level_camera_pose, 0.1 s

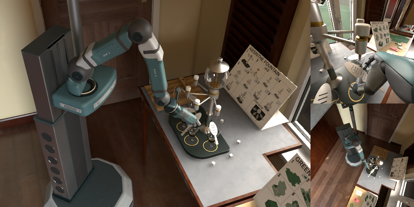R 234 1256 1246, 36 83 42, 71 4 -70, 18, tips 17 23 107, 17 67 108, 7 44 68. Base. Camera 1415, 2 67 74, 100 -4 0
R558814561536583542571504430018t500500500i500500500m500500500 B500500500

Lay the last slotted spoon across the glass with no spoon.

R558816561536583542572504430014t500501499i500496499
